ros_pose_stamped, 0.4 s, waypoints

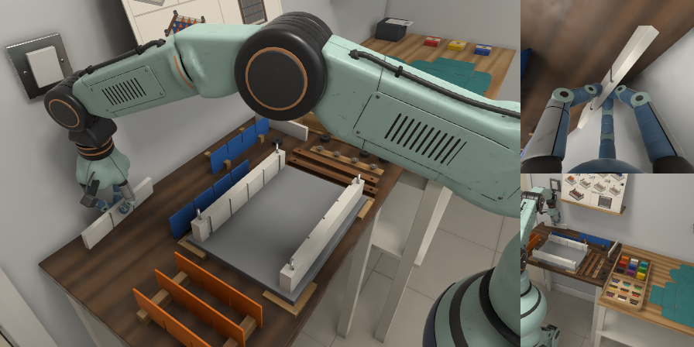R 674 161 57, 12 -6 -99, 98 16 11, 3, tips 0 -16 146, 5 4 146, -6 4 145. Base. Camera 115 436 554, 46 -65 -61, -82 -57 -2
pose: {position: {x: 0.6738, y: 0.1611, z: 0.0570}, orientation: {x: 0.649, y: 0.758, z: 0.017, w: 0.067}}
gripper: {position: 0.0035}
thumb: {thumb_x: 0.0000, thumb_y: -0.0162, thumb_z: 0.1459}
index: {index_x: 0.0046, index_y: 0.0039, index_z: 0.1455}
middle: {middle_x: -0.0058, middle_y: 0.0039, middle_z: 0.1446}
base: {forward: 0.0000, left: 0.0000, turn_left: 0.000}

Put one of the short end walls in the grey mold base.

pose: {position: {x: 0.5581, y: 0.1493, z: 0.1317}, orientation: {x: 0.674, y: 0.736, z: 0.016, w: 0.059}}
gripper: {position: 0.0158}
thumb: {thumb_x: 0.0000, thumb_y: 0.0054, thumb_z: 0.1337}
index: {index_x: -0.0193, index_y: -0.0108, index_z: 0.1248}
middle: {middle_x: 0.0177, middle_y: -0.0101, middle_z: 0.1249}
base: {forward: 0.0001, left: 0.0000, turn_left: 0.000}
